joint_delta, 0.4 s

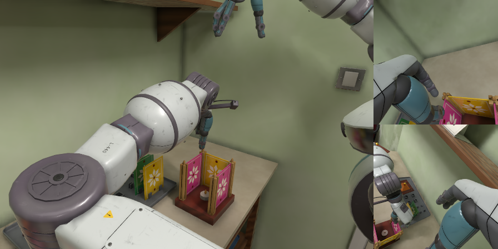R joints 28 123 43 85 134 -85 -12, 598 -418 1398, 0 0 -100, 82 57 0, 119, tips 21 -14 152, 30 130 154, 6 130 155. L joints 133 10 -80 99 77 -64 35, 649 -301 1034, 3 -7 -100, -51 86 -7, 11, tips 22 -36 153, 23 -80 155, 9 -54 92. Torso joints 296. Base. Camera 283 417 1411, 48 -80 -37, -85 -53 4

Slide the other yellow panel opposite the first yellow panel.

R501500500499500499500500t500500500i500500500 L527504474497427441675501t500500500i500500500m500500499 T499 B500500500
